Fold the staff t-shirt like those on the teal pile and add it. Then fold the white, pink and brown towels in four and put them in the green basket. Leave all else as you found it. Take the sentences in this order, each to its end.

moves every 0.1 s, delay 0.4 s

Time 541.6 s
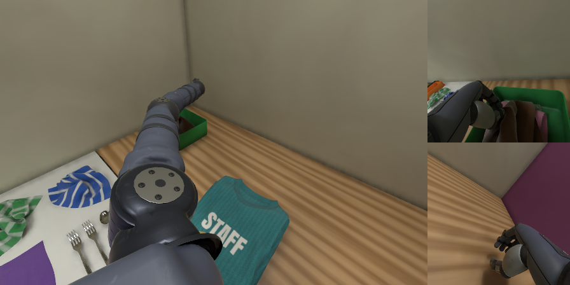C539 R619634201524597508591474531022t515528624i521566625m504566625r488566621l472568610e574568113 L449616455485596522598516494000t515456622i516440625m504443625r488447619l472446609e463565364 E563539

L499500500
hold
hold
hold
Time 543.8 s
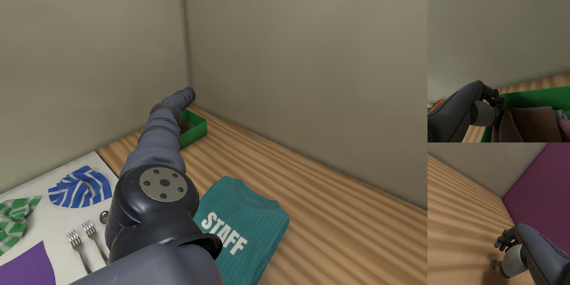C539 R619634201524597508591474531022t515528624i521566625m504566625r488566621l472568610e574568113 L435623453474596510594527480000t516447619i522445624m503443625r488447619l472446609e465568364 E563539

hold
Li495515493l500501500
Lt503478486
L500500500i494511494
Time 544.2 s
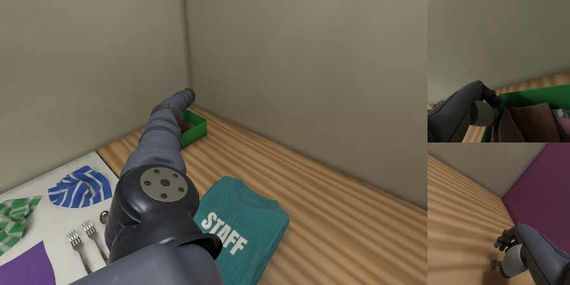C539 R619634201524597508591474531022t515528624i521566625m504566625r488566621l472568610e574568113 L434623453474596509594528479000t516447619i525448624m503442626r488447619l472447609e465569364 E563539

Lt502484490i494508496m501513494
Lt503490493
Lt503494496i497505497m500505498
L500500500t504508504i500498500m500497501r500494501l499494501
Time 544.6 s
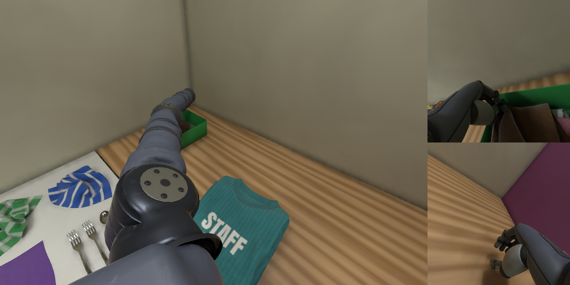C539 R619634201524597508591474531022t515528624i521566625m504566625r488566621l472568610e574568113 L434623453474596509594528479000t517437614i525455621m504449623r488447619l472448609e465569364 E563539

L500499500t502530511i501485503m500489502r500489502l499488500
Lt501534511i501482503m500486502r499485502l500485500
L500499500t500545512i500479504m501481503r500489501l501490499
L500499500t503544510i500477504m501483502l500492500
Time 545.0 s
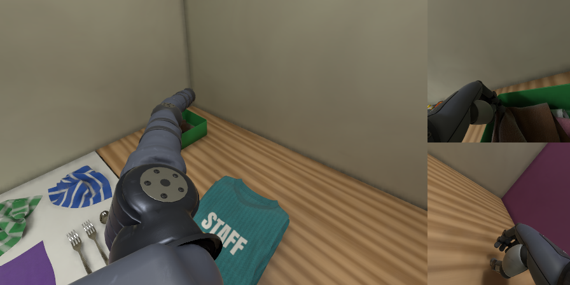C539 R619634201524597508591474531022t515528624i521566625m504566625r488566621l472568610e574568113 L434623453474596509594528479000t513435613i521453622m503450622r488446620l472447610e466569364 E563539

Lt502533509i500483503m501488502l501495500
L500499500t501506501i499497500m500498500r500499500
Lt500496500
hold
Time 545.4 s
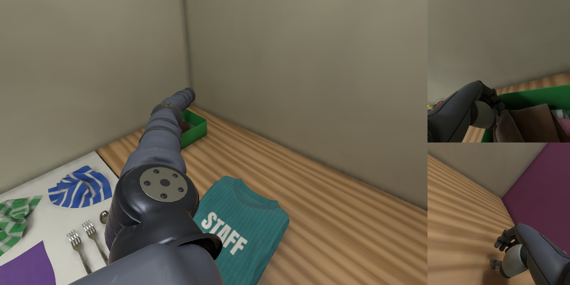C539 R619634201524597508591474531022t515528624i521566625m504566625r488566621l472568610e574568113 L434623454474596509594528479008t513460621i522438624m503436624r487432621l472433609e465569364 E563539

Li500501500
hold
hold
L500496499500500499500
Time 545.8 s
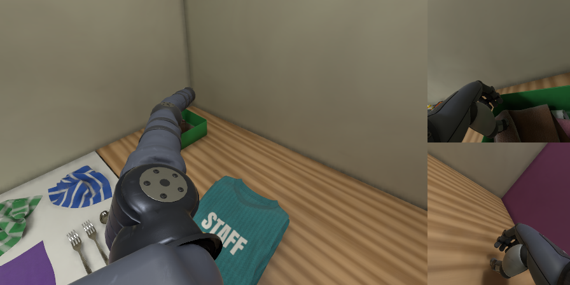C539 R619634201524597508591474531022t515528624i521566625m504566625r488566621l472568610e574568113 L434622454474596509594528479031t515476625i521431625m504430625r488430621l473429609e465568364 E563539

L500491499500501498500
L500486498500501498500
L500484498499502498500
L501484498499503497500
L503485497499503496500
L503485496498504495500
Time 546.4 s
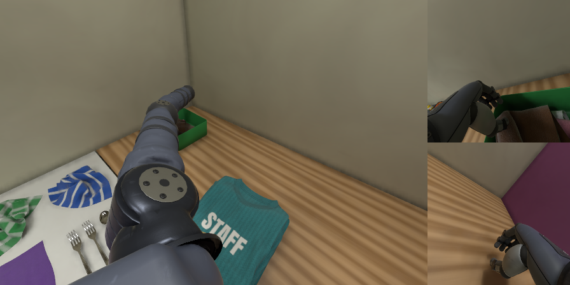C539 R619634201524597508591474531022t515528624i521566625m504566625r488566621l472568610e574568113 L435620453475596509594526478030t515476625i521431625m504430625r488430621l473429609e462567363 E563539

L504485496497506495500
L506486495497506495500
L508487494497506495500
L509489494497506495500
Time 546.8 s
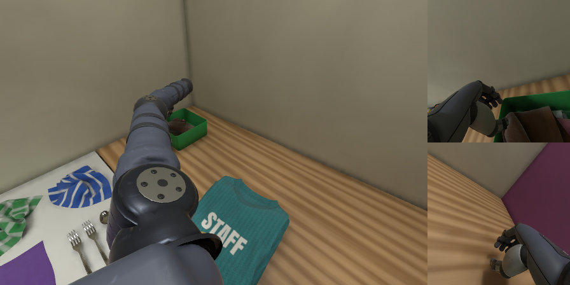C539 R619634201524597508591474531022t515528624i521566625m504566625r488566621l472568610e574568113 L436612452481598508594520473030t515476625i521431625m504430625r488430621l473429609e454561361 E563539

L509490494497505495500
L509492493497505495500
L509494494498504496500
L508496494498504497500
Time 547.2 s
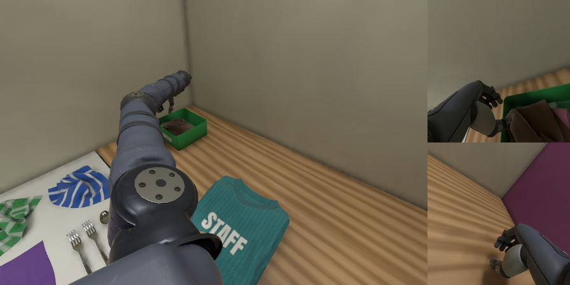C539 R619634201524597508591474531022t515528624i521566625m504566625r488566621l472568610e574568113 L439606450489599505592512464030t515476625i521431625m504430625r488430621l473429609e447558359 E563539

L507497495498503497500
hold
hold
L501501500
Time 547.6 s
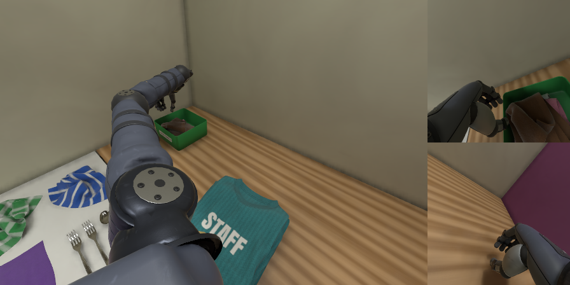C539 R619634201524597508591474531022t515528624i521566625m504566625r488566621l472568610e574568113 L443603447495600502590505458030t515476625i521431625m504430625r488430621l473429609e443556357 E563539

hold
hold
hold
L501502500500503500500
L502503500500506501500
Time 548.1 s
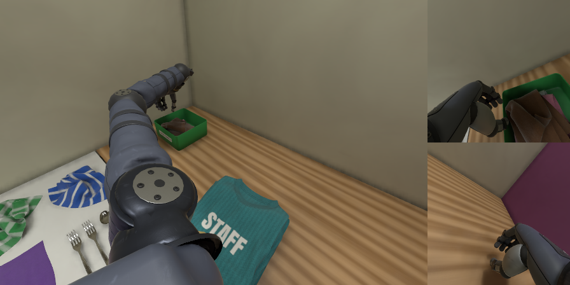C539 R619634201524597508591474531022t515528624i521566625m504566625r488566621l472568610e574568113 L444603446497600501590503457030t515476625i521431625m504430625r488430621l473429609e443556357 E563539

L502504500501508501500
L502505500501509500500
L502505500501510500500
L503506500501511501500e489499494
L504506500501513501500e489499494
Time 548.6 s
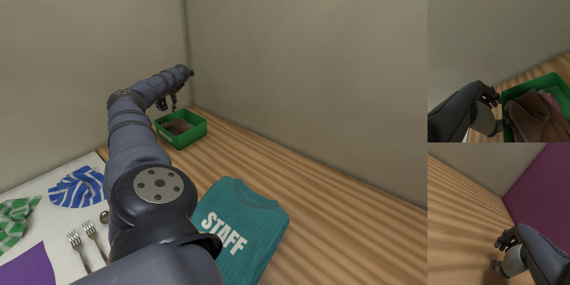C539 R619634201524597508591474531022t515528624i521566625m504566625r488566621l472568610e574568113 L445603446496600502587504451030t515476625i521431625m504430625r488430621l473429609e441555356 E563539

L505507500501514501500e488499492
L504508500501514501500
L505508500501514501500
L505508500501515501500
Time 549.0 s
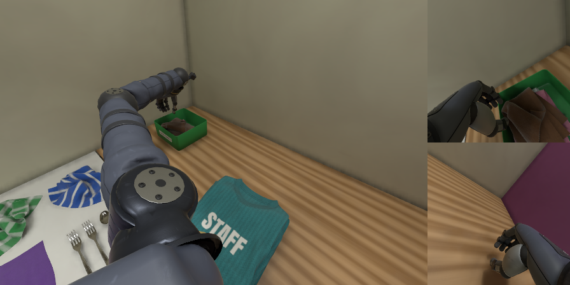C539 R619634201524597508591474531022t515528624i521566625m504566625r488566621l472568610e574568113 L446606446496600504578506438030t515476625i521431625m504430625r488430621l473429609e436554353 E563539

L505509499501516501500
L505509500501517501500
L505509500501517500500
L506510500501516500500
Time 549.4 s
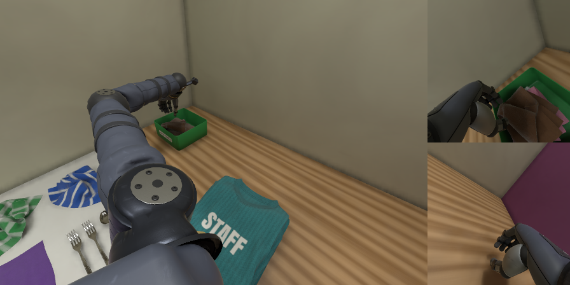C539 R619634201524597508591474531022t515528624i521566625m504566625r488566621l472568610e574568113 L448608447495600506566508425030t515476625i521431625m504430625r488430621l473429609e433553351 E563539

L506510500502516501500
L506510500502516501500
L507509500501515500500
L506508500501514500500
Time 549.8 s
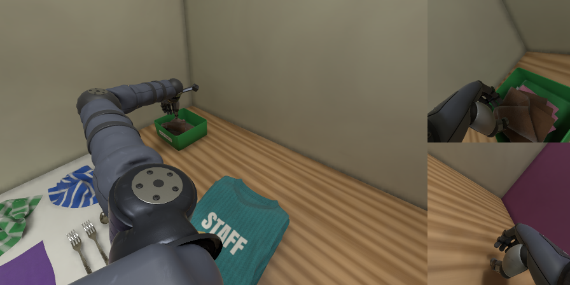C539 R619634201524597508591474531022t515528624i521566625m504566625r488566621l472568610e574568113 L450612447496600509545510411030t515476625i521431625m504430625r488430621l473429609e429552348 E563539

L506508501501513500500
L505509500501513500500
L504510500501513500500
L502511500501511500500
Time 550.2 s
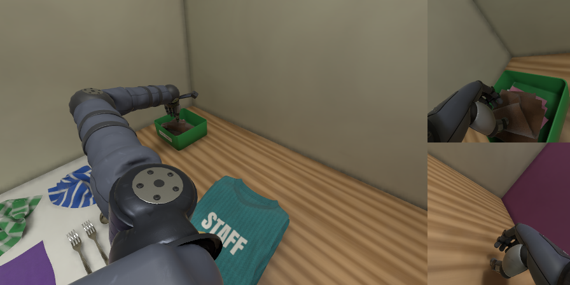C539 R619634201524597508591474531022t515528624i521566625m504566625r488566621l472568610e574568113 L454617447497599512521512403030t515476625i521431625m504430625r488430621l473429609e427551346 E563539

L502511500501509500500
L502513500501506500500
L500516500
L500517500
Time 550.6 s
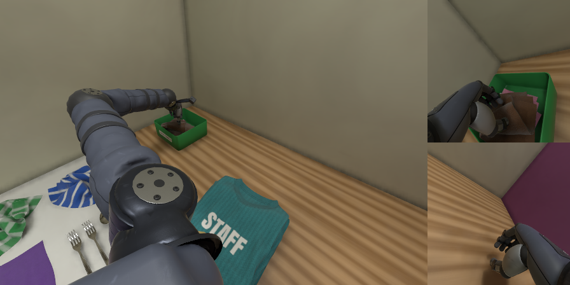C539 R619634201524597508591474531022t515528624i521566625m504566625r488566621l472568610e574568113 L456620447499599514501514401030t515476625i521431625m504430625r488430621l473429609e426551346 E563539

L500515500
L500509500
hold
hold
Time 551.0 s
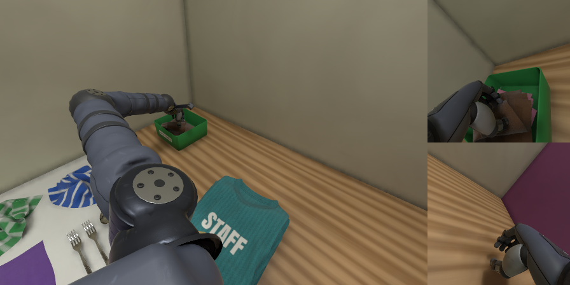C539 R619634201524597508591474531022t515528624i521566625m504566625r488566621l472568610e574568113 L456626447500599515494515401030t515476625i521431625m504430625r488430621l473429609e428552347 E563539

hold
L500502500
L500505500
L500507500t499500499
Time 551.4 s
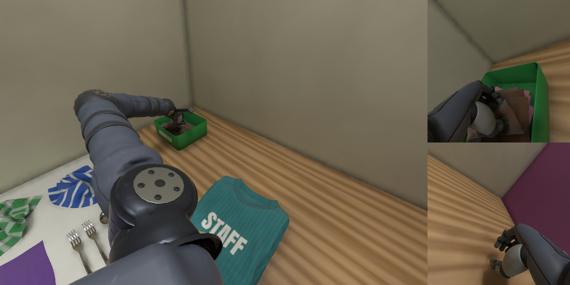C539 R619634201524597508591474531022t515528624i521566625m504566625r488566621l472568610e574568113 L456629447500599515495515401030t515476625i521431625m504430625r488430621l473429609e429552348 E563539

L500505500
L500503500
hold
Li500501500r500503500l500503500
L500502500t501495500i500503500m500501500r500505500l500505500
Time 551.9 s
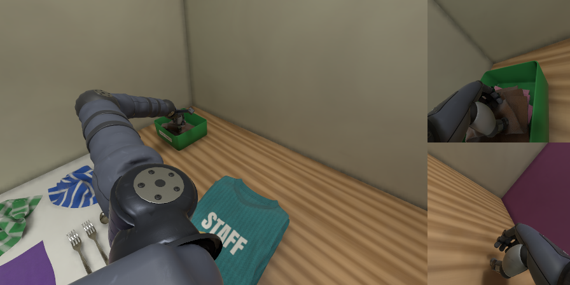C539 R619634201524597508591474531022t515528624i521566625m504566625r488566621l472568610e574568113 L456631447500599515495515401030t515476624i521431625m504430625r488430621l473429609e429553348 E563539

L500503500t501489498i500506498m500503499
Lt501487497i500507498m500504499r500504500
Lt501493499i500505499r500503500l500502500
Lt500500501i500501500m500501500l500502500
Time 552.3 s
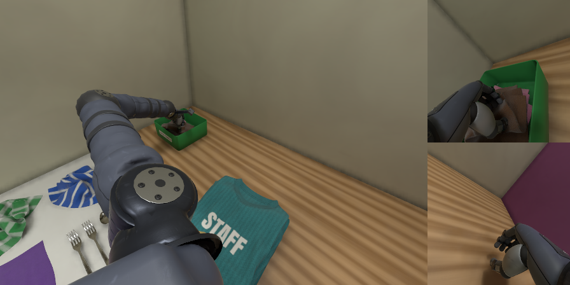C539 R619634201524597508591474531022t515528624i521566625m504566625r488566621l472568610e574568113 L456631447500599515495515401030t515476624i521431625m504430625r488431622l473430610e429553348 E563539

Lt500503502i500500501r500502500l500502500
Lt500503501m500501501r500503500l500503500
hold
Lr500503500l500503500
Lt500501500m500501500
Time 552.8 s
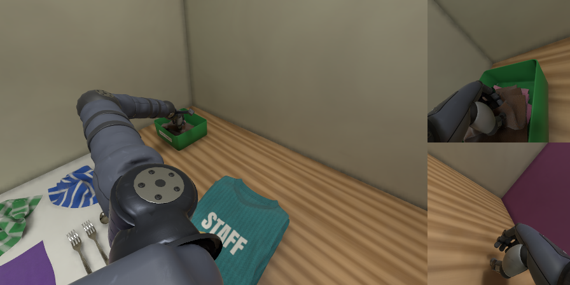C539 R619634201524597508591474531022t515528624i521566625m504566625r488566621l472568610e574568113 L456632447500599515495515401017t515467623i521436624m504434624r488436622l473435610e429553348 E563539

Lt500497500i500502500m500502500
Lt501485495i500509497m501505498
Lt503471488i499516494m501509497r500502500
Lt504467483i499519492m501511496l500501500
Lt504471485i499518493
Lt504472485i499519493m500509497r500502499l500502500
Lt504472485m500509497r500503500l500502500
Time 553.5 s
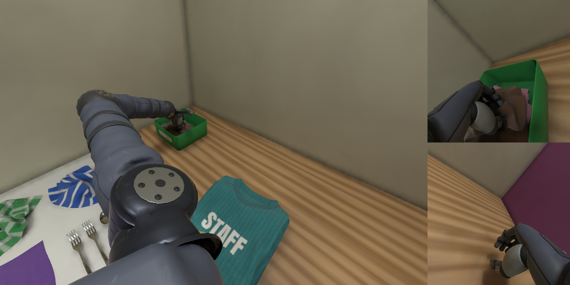C539 R619634201524597508591474531022t515528624i521566625m504566625r488566621l472568610e574568113 L456632447500599515495515401013t516466623i521438625m504436625r488440622l473439609e429553348 E563539

Lt504471484i499520492m500510496l500502500
Lt504470484i500521492m500510496r500504500l500502500
Lm500510496l500502500
Lt504469483i499522491m500511496l500502500
Lm501511496r500503499l500502500
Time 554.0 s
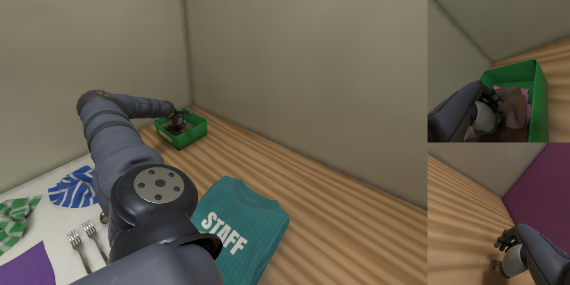C539 R619634201524597508591474531022t515528624i521566625m504566625r488566621l472568610e574568113 L456632447500599515495515401005t515460622i520440625m504440624r488442622l473441609e429553348 E563539

Lt503468483m501511496r500503499
Lt501467482i491518492m501511495r500503499l500502500
Lt500466482m500511495
L501501500i490519492
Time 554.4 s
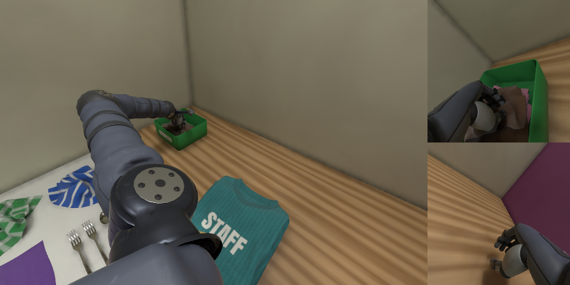C539 R619634201524597508591474531022t515528624i521566625m504566625r488566621l472568610e574568113 L456632447500599515495515401003t520461622i529443625m504441625r488444622l473444610e429553348 E563539

Lm501512495r500502500l500501500
Lt502467481i494523490r500502500
Lr500502500
Li501525489l500501500
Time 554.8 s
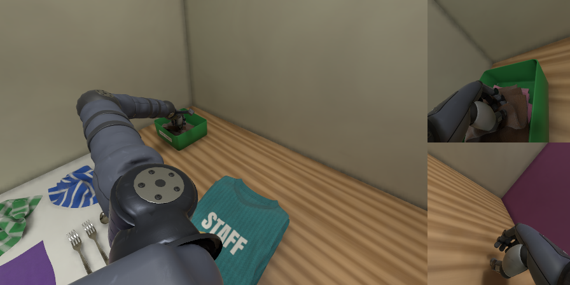C539 R619634201524597508591474531022t515528624i521566625m504566625r488566621l472568610e574568113 L456632447500599515495515401003t518460623i525441625m503442625r487446622l473445610e429553348 E563539

Lt503466482i496524490m500512495r500502500
Lt502466481
Li497524489
L500501500t504465480i500526488m501513494r500502499l500502500
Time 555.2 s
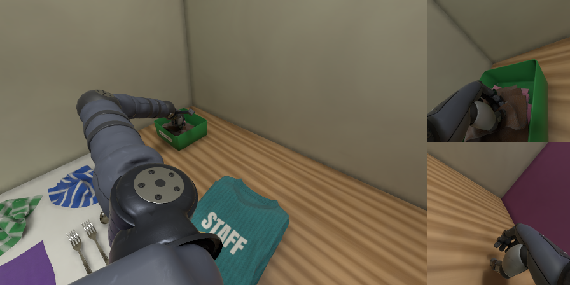C539 R619634201524597508591474531022t515528624i521566625m504566625r488566621l472568610e574568113 L456632447500599515495515401002t518459623i525442626m505442625r487447622l472446610e429553349 E563539

L499499500499501500500
L499495499497502500500
L499491498496502500500
L499489497496503500500
L499488496495504500500
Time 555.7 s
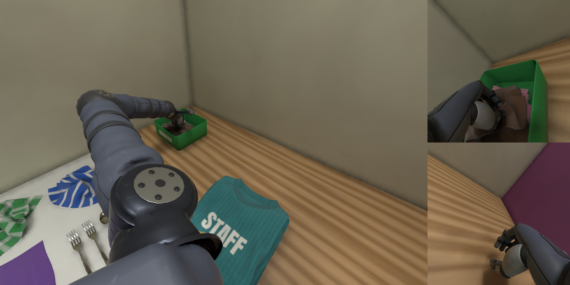C539 R619634201524597508591474531022t515528624i521566625m504566625r488566621l472568610e574568113 L456632447500599515494515401002t516459623i519441626m504443625r487449622l472448610e429553348 E563539

L499488495494505500500
L500490494493507501500
L500493493492508502500r500501500
L499495493491509502500t504464480
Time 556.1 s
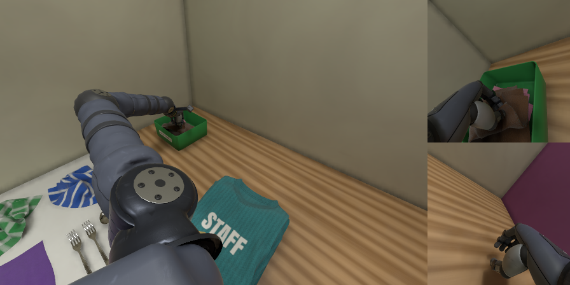C539 R619634201524597508591474531022t515528624i521566625m504566625r488566621l472568610e574568113 L456628446501600509490509401002t516460623i519441626m504444625r487449621l472449610e428552347 E563539

L498497492490511502500
L498498491489511503500
L498498490489511503500
L498499491490511503500
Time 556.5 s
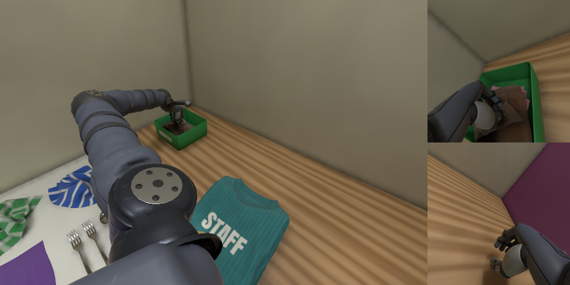C539 R619634201524597508591474531022t515528624i521566625m504566625r488566621l472568610e574568113 L456624443500600500481500402002t516460623i519442626m505444625r487450621l472449610e427552347 E563539

L498501492490511504500
L498504493491510505500
L499506493492509504500
L499507494492508504500i500525489
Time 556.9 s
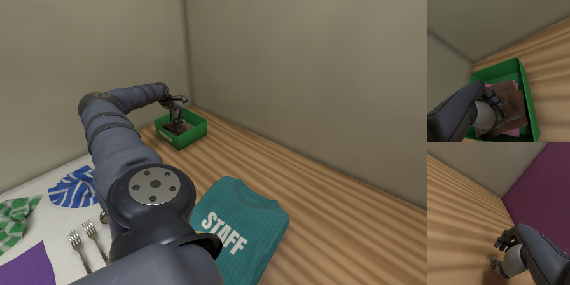C539 R619634201524597508591474531022t515528624i521566625m504566625r488566621l472568610e574568113 L454622438494598483465482408001t517460624i519442626m505445625r487450621l472449610e431554349 E563539

L499507495493507504500
L499507496494506504500
L499507496495505503500t502463479m500511495r500501500
L500505497497504502500
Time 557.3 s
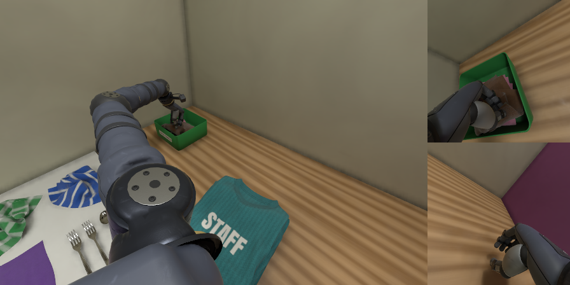C539 R619634201524597508591474531022t515528624i521566625m504566625r488566621l472568610e574568113 L453624435485595472453468417001t518460624i519442626m505445625r487450621l472449610e436556353 E563539

L499503498l500501500
Li498525489
L500500500
hold
